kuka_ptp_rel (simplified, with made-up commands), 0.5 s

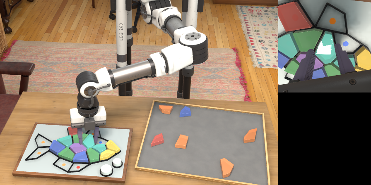R joints -26 94 97 96 86 78 93, 741 -209 42, 2 -7 -100, -30 95 -8, 39. Torso joints 667. Base. Camera 1680 18 946, -80 -5 -60, -6 100 0

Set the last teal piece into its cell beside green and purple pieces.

GRIP(49.3)
